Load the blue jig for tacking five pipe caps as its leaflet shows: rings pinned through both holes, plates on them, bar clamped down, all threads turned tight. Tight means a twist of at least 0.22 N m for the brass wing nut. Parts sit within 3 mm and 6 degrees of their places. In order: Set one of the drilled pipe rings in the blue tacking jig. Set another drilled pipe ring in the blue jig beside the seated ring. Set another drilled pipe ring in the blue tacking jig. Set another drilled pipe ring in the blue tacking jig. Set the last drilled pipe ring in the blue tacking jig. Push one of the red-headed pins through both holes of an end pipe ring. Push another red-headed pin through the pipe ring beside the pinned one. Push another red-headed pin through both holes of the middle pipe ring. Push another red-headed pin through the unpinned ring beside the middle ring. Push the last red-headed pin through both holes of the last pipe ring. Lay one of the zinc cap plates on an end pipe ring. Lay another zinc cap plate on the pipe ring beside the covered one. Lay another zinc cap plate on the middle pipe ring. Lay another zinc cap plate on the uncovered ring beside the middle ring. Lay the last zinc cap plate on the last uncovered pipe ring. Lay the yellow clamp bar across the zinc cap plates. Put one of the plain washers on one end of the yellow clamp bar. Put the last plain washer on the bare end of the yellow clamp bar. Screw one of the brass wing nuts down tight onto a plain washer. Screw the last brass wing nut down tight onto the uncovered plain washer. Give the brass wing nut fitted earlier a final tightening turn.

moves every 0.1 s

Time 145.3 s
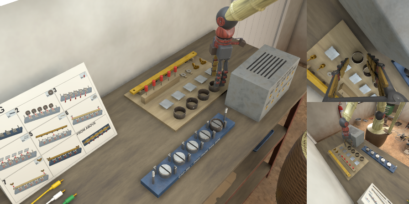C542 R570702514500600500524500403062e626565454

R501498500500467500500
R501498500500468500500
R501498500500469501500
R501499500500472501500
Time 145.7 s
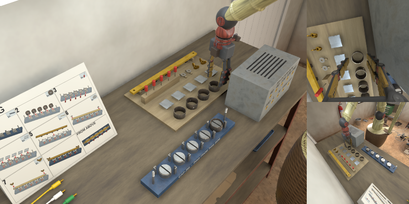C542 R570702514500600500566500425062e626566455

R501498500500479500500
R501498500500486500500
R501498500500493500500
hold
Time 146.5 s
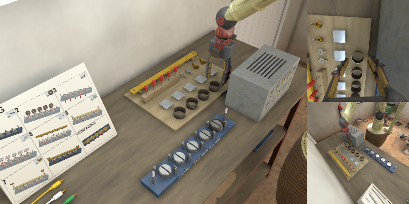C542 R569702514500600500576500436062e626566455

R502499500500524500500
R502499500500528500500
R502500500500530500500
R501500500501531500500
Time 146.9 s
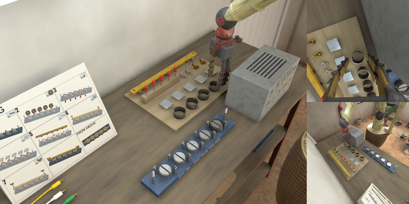C542 R570703514500600500545500411060e625566455

R501500499500532500500
R501500499500531500500
R501500500500529500500
R501500500500525501500
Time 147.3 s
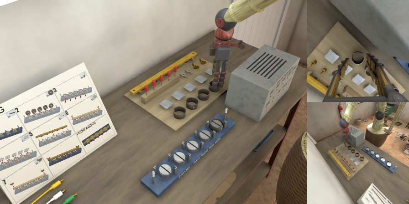C542 R570704514501600500501500400059e625566455

R502500500500521501500
R502500500500519500500
R501500499500518500500
R501502499500515500500
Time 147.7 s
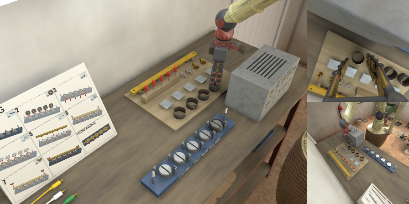C542 R569704514500600500471501404059e625567455

R502504500500511500500
R502508500500506500500
R501511500500502500486
R501508499
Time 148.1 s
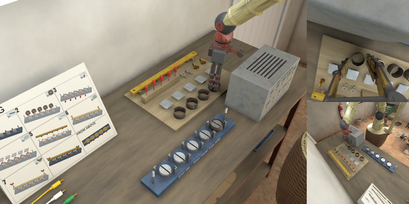C542 R570708514501600500461501408059e623568457

hold
hold
R502498500
hold
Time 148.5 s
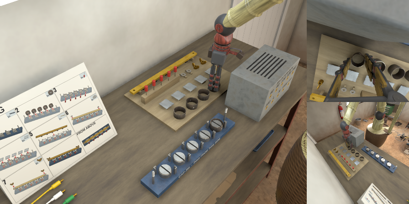C542 R570709514501600501461501408049e623569457

hold
R501499500500500500495
hold
hold
hold
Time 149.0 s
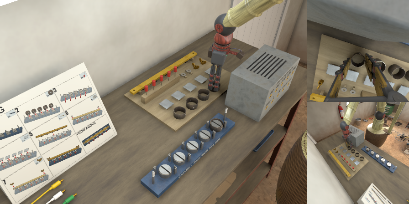C542 R570709514501600500461501408048e623569457

hold
hold
R501489499
R501478497
R498466489
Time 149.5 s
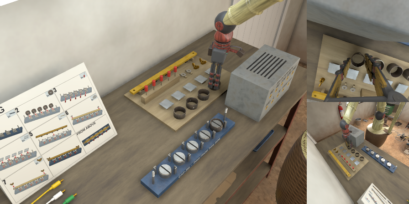C542 R569705514501600501461501408048e625567455

R496464478500501500500
R491473464
R488487453499501500500
R486496448499502500500
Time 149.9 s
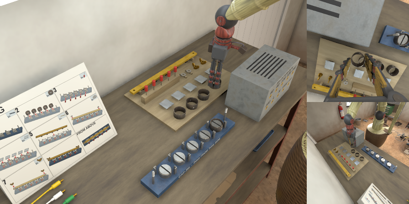C542 R566695499501600501460501408048e628560444

R485498448
R486499447499501501500
R487499446499502501500
R487498446
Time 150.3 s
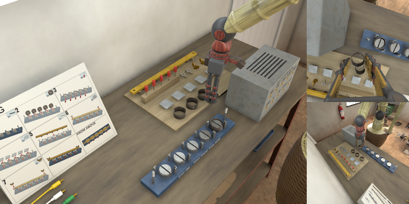C542 R559695476501600502457502410048e629557434

R486498447499502500500
R486499446
R486499447498501500500
R487500451498501501500
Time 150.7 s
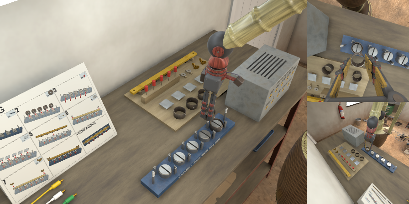C542 R554695456501600502456502410048e628556425

R489501457499502501500
R493503471
R497504485
R499503495
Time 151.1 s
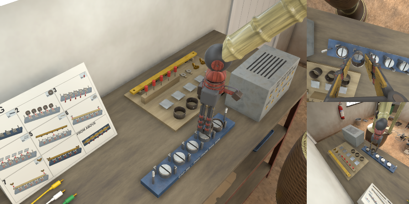C542 R550696440501600501454501411048e626557421

R501500499499500500500
hold
hold
R501505500
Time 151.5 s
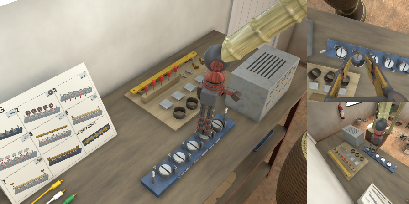C542 R550697440501600500454501411048e625557421

R502512501
R502515501
R502514500
R501512499
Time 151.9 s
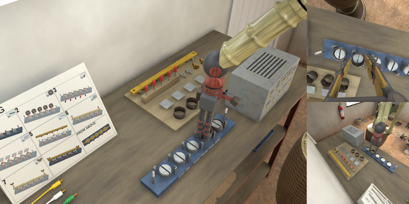C542 R550702440501600500454501411048e622559422

R502511499500499501510
R502506500500500501507
hold
R501498500500500500500
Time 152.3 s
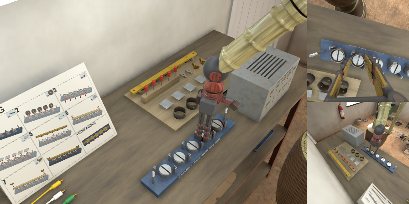C542 R550707440500600500454500411049e620561423

hold
hold
hold
hold
R502490499
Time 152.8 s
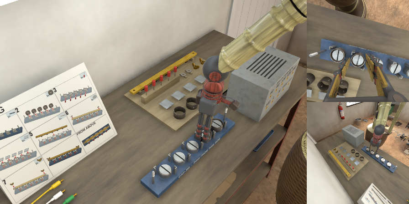C542 R550707440501600500454501411055e620561423

R502482501500499500507
R503480509500496500500
R504484519500493500500
R504490533500487500500
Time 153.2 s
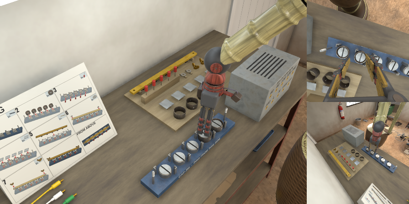C542 R550701443501600500458501409055e624558424

R506495544500482500500
R507498549500479500500
R507498551501479501500
R508498551501479500500
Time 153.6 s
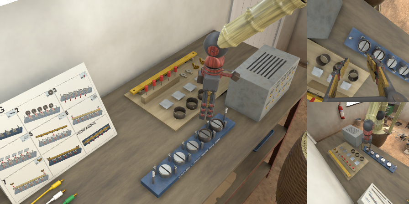C542 R552699464500600499487499401062e623559432

R508498551501479500500
R507498551501479500500
R507499550502479501500
R507500548502480501500
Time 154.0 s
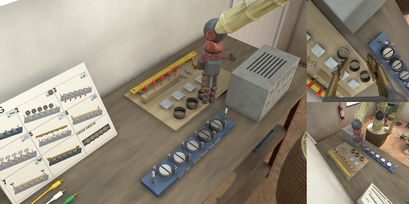C542 R555699486500600499519499402062e622562442

R507502542501482500500
R505505529501488500500
R502507515501494500500
R501504505502497500500
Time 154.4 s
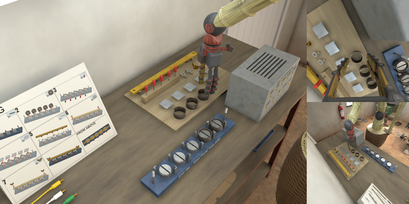C542 R556702500500600499537499407062e620566449

hold
hold
hold
R501506500500501500497
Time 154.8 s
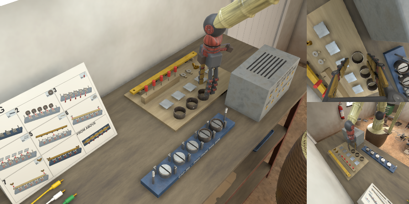C542 R556702500500600500538500407062e620566449

R500512500
R500515500
R500512500
R502507499
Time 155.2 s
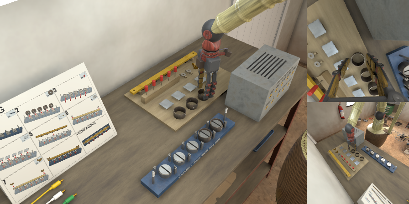C542 R556708500500600500537500407059e617569451

hold
hold
R501498499500500501486
hold
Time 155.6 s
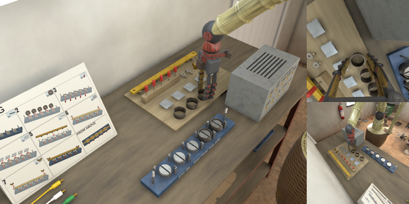C542 R556709500500600500537500407056e617569451

hold
R502498500
hold
R502498500500500500495
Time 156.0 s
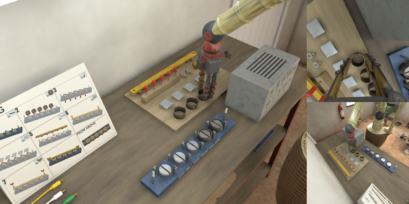C542 R556709500499600500537500407048e618569451

R501498500
hold
hold
hold
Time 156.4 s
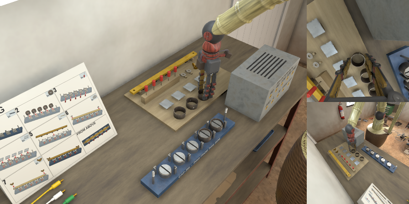C542 R556709500500600500537500407048e617569451

R501488500
R501478498
R499468490500503500500
R497465479499507500500
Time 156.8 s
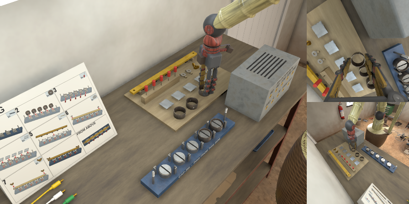C542 R555700497499600500534500406048e620565448

R491473465500512500500
R488487454500516500500
R487496448499517500500
R487498447498518500500
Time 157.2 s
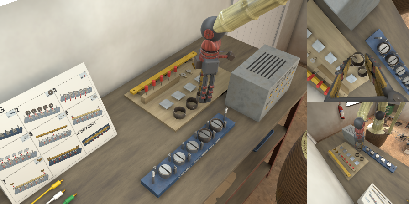C542 R550695477500600501512501401048e623560437

R487498448499518500500
R487499448499518500500
R487498447499518501500
R487498447499518501500
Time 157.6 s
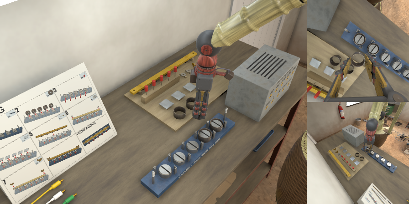C542 R544694455500600501485501401048e622559428

R487499447499518500500
R487499448498518500500
R488500451498516501500
R490501457499514501500
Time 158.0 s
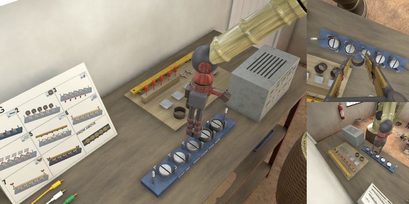C542 R539695433500600501461501408048e620559420

R494504471499510500500
R497505485499506500500
R500504495
hold
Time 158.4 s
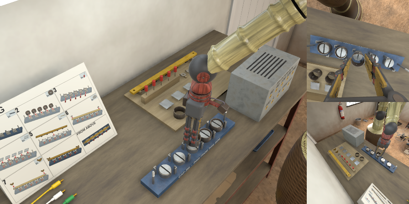C542 R537697428500600500454500411048e618560417

hold
hold
R501505500
R500511500
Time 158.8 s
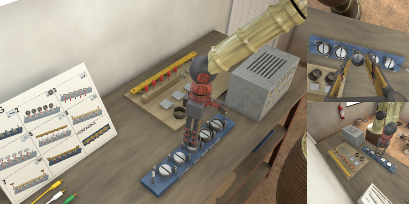C542 R537699428500600500454500411048e617560418

R500515500
R501513500
R502512500
R502510500500500500510
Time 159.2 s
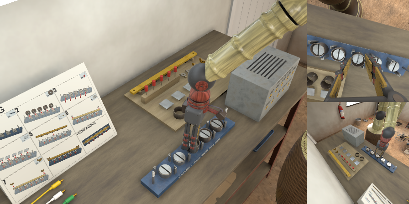C542 R537705428500600500454500411048e613563418

R502506500500500500507
R501501500
hold
hold
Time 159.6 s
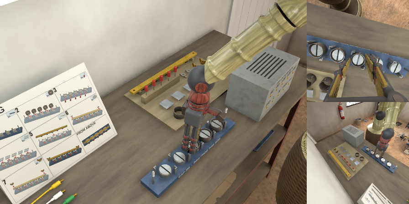C542 R537707428500600500454500411053e612564418

hold
hold
hold
R501490500
R502482501500500500507
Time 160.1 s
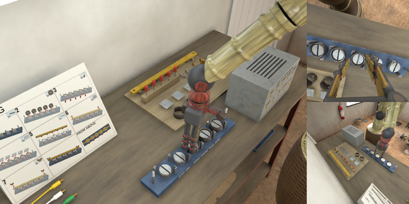C542 R537706428500600500454500411055e613564418

R502480508500502500500
R504484517500505500500
R504490532500509500500
R506494543500513500500
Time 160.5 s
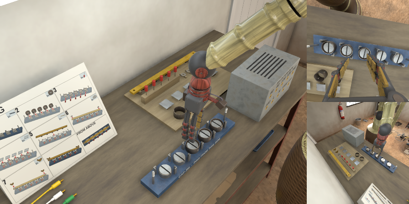C542 R538699438500600500445500416062e616561421

R507497549500515500500
R507498550500515500500
R507499550501515500500
R507498550501515500500
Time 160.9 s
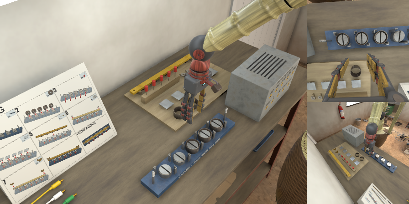C542 R540699459500600499428500431062e616562430

R507498550501515500500
R508499549501514500500
R507500546501514500500
R506502541501512500500
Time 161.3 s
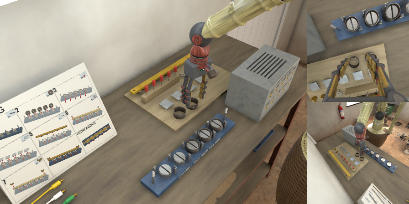C542 R542699478500600499416500446062e615565439

R504505528501508500500
R503507514501504500500
R502504504
hold
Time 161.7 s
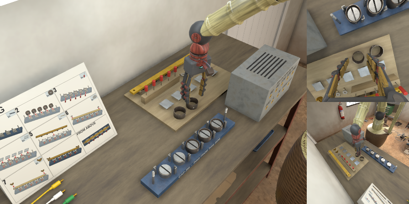C542 R543702486500600499412500453062e614567443

hold
hold
R500505500501501501497
R499512501
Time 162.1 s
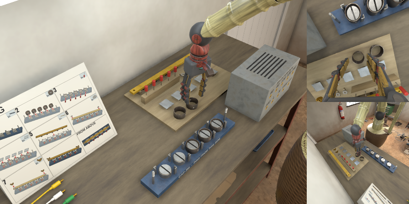C542 R543704486500600500412500453062e613567443

R500514500500501500500
R500511500
R502505500
hold
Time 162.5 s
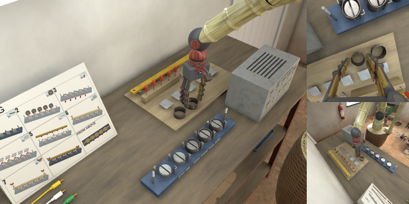C542 R542708486500600500411500454059e611570445

R502498499
R501499499500500500486
hold
hold
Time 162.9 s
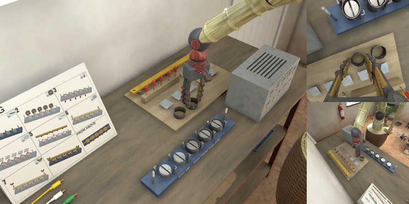C542 R542709486500600500411500454049e611570445

hold
hold
R502498500500500500495
hold
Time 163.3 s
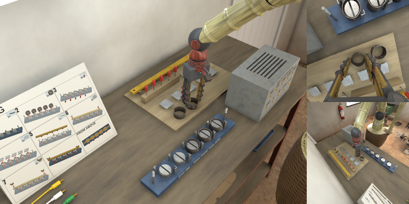C542 R542709486500600500411500454048e611570445

hold
hold
R501488499
R501478498
R499468490500497501500
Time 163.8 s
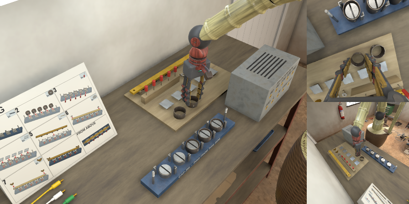C542 R542704486500600500411500454048e613568444

R496466479500495500500
R492474465500492500500
R489487455500489500500
R488496450500487500500
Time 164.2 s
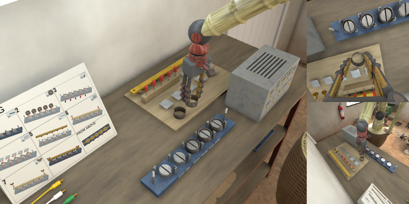C542 R539695472499600501417500444048e616563435

R487498449499487500500
R488499449499487500500
R488499448499487500500
R488498448499487500500
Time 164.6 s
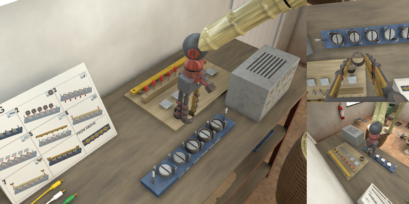C542 R533695450500600501430501429048e615562426

R488498448499488500500
R488498449499488501500
R488499449499487501500
R489499452499488500500
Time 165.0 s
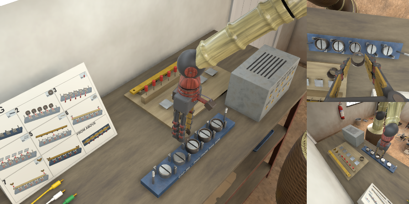C542 R528695428500600501444501417048e612562418

R491501458499490500500
R494504472499493501500
R497506486499496501500
R500503496
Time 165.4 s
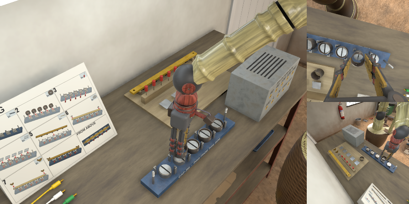C542 R525696415500600501453500411048e609564413

hold
hold
hold
R501504499500499499500
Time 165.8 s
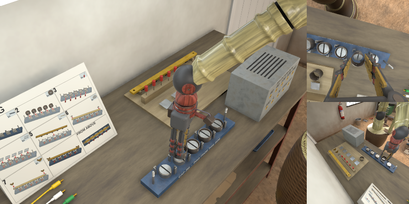C542 R525697415499600500454500411048e609564413

R502511499
R502514500
R502513500
R501512500
